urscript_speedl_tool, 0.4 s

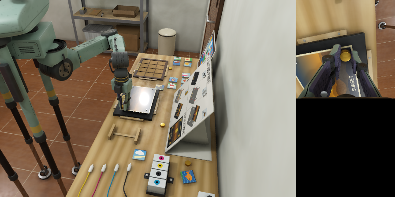R -114 700 835, 0 100 0, -92 0 39, 20. Base. Camera 757, 1 62 78, 100 -1 0

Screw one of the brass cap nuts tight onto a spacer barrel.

speedl(in_tool([-0.001, 0.001, 0.000, 0.00, 0.00, 2.18]), a=5)
rq_move(230)
set_base([0.000, 0.000, 0.000])
